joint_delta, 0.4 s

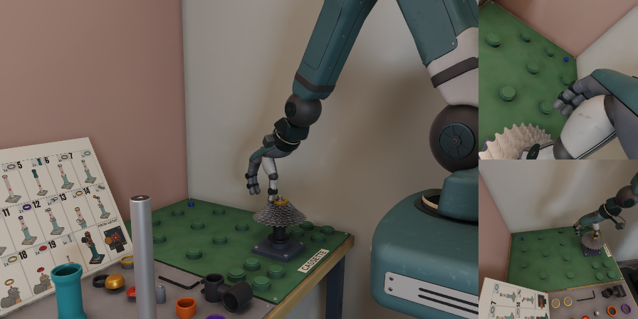R joints 19 18 134 -8 1, 495 -131 134, 0 1 -100, 94 -34 0, 64, tips 26 3 124, 21 82 125, 4 82 125. Torso joints 646. Base. Camera 5 632 405, 58 -79 -20, -81 -59 -1

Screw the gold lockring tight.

R508512485501492487t480517499i500501500m500500500 B500500500
